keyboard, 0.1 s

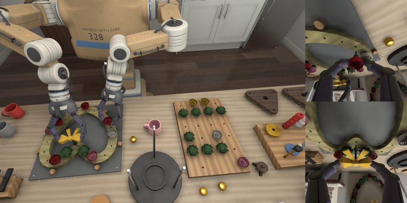R -313 538 257, 5 83 -56, 100 0 9, 71, tips 0 -46 146, 0 42 146. L -193 569 345, -23 83 -50, 91 0 -42, 30, tips 0 23 145, 0 -23 146. Base. Camera 655, -1 79 62, 100 1 0

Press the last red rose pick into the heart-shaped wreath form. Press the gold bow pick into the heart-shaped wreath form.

R> x15 L> x15
